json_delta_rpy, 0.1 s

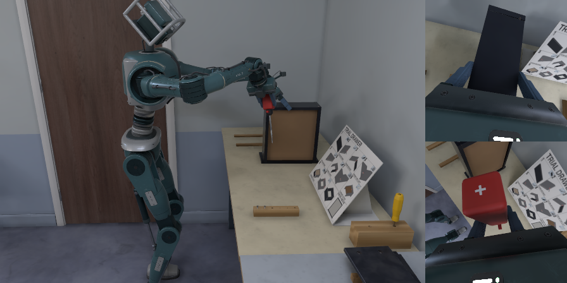R 540 -198 396, 38 39 -84, 89 -40 22, 42. L 684 100 304, 66 -1 -75, -2 -100 0, 95. Base. Camera 283 -1734 829, 1 93 -36, 100 -2 -1

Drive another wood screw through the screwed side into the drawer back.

{"right": {"position": {"x": -5.4, "y": 14.6, "z": 6.6}, "rotation": {"roll": -2.0, "pitch": -0.4, "yaw": 3.5}, "grip": 0.29}, "left": {"grip": 0.77}}
